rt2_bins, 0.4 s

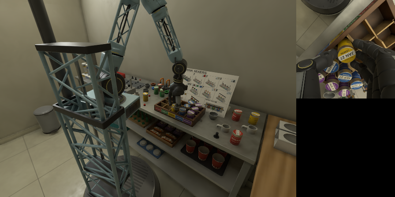R 361 -286 891, 7 6 -100, 86 51 9, 41, tips 0 -31 176, 30 25 177, 0 34 179, -30 24 177. Base. Camera -435 -510 1367, 78 43 -46, 47 -88 -3

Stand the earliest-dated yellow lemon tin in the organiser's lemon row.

0 128 128 122 128 128 128 211 128 128 128 128 128 128 128 128 128 128 128 128 128 128 128
